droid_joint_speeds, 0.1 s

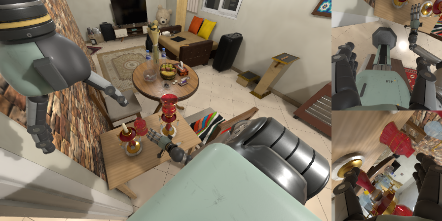R joints 12 52 -82 104 59 -34 5, 485 -281 129, 89 -7 -44, 39 63 68, 120, tips 0 -70 145, 23 68 146, 0 68 147, -23 68 147. L joints 152 10 -97 106 -74 60 -79, 335 -28 671, 0 0 -100, 0 -100 0, 126, tips 0 76 145, 23 -74 147, 0 -74 147, -23 -74 147. Torso joints 857. Base. Camera 115 -52 862, 52 -42 -74, -63 -78 0

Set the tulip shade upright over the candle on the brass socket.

[0.10, -0.13, -0.01, -0.21, -0.09, -0.18, -0.45, 0.05, 0.000, 0.000, 0.000, 0.000, 0.000, 0.000, 0.000, 0.000, 0.000, 0.000, 0.000, 0.000, 0.00, 0.00, 0.00, 0.00, 0.00, 0.00, 0.00, 0.00, 0.000, 0.000, 0.000, 0.000, 0.000, 0.000, 0.000, 0.000, 0.000, 0.000, 0.000, 0.000, 0.000, 0.000, 0.000, 0.00]
